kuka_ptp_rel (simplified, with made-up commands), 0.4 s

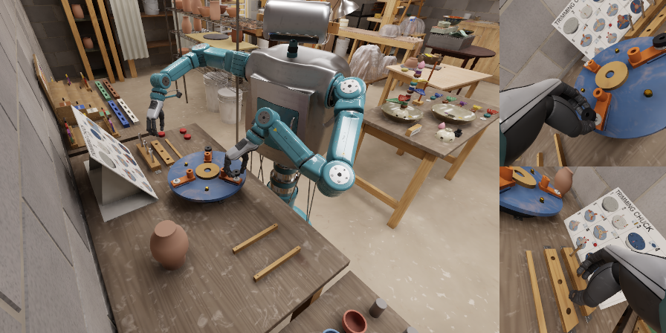R joints 113 102 -118 112 93 -43 -17, 400 -460 112, 0 0 -100, 92 39 0, 35, tips 15 22 124, 24 72 125, 6 71 126. L joints 62 25 -70 132 32 -99 63, 393 26 135, -1 0 -100, -92 39 1, 22, tips 15 -27 125, 25 -66 126, 7 -64 126. Torso joints 290. Base. Camera 910 509 706, -61 -50 -61, -65 76 3

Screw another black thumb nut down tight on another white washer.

L: PTP_REL {A1 -1.07, A2 0.40, A3 -0.98, A4 -0.58, A5 -1.56, A6 1.38, A7 -0.19}
L: GRIP(7.5)
